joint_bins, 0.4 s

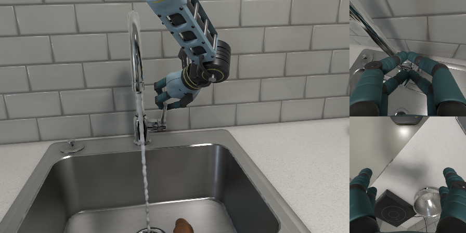R joints 117 10 -94 77 115 -97 -22, 459 15 367, 0 0 -100, 0 100 0, 112, tips 19 -66 131, 19 66 131, -19 66 131, -19 -66 131. L joints -49 110 6 88 -142 59 15, 436 700 136, 19 81 -55, 88 -40 -28, 0, tips 19 6 130, 19 -7 131, -19 -7 131, -19 8 132. Torso joints 840. Camera -118 206 354, 72 60 -34, 63 -78 -3

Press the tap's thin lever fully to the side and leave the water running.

128 128 128 128 128 128 128 255 128 128 128 128 128 128 128 128 128 128 128 128 138 126 124 129 130 130 122 0 128 135 130 128 122 130 128 121 131 128 134 130 128
